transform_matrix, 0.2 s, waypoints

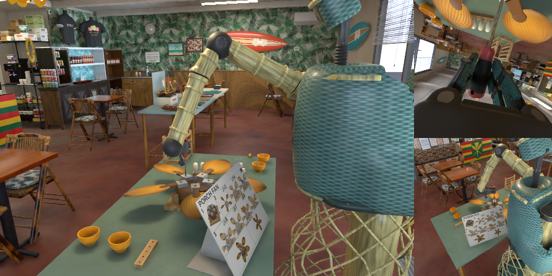R 714 -179 1026, 8 -94 -33, 100 9 0, 32. Base. Camera 266 1191 1491, 22 -94 -27, -97 -23 -2
matrix: -0.027 0.996 0.082 0.714 0.333 0.086 -0.939 -0.179 -0.942 0.002 -0.334 1.026; gripper: 0.032
base: 0.000 0.000 0.000

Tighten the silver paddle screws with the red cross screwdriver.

matrix: 0.018 0.999 -0.043 0.715 0.335 -0.047 -0.941 -0.180 -0.942 0.003 -0.335 1.023; gripper: 0.023
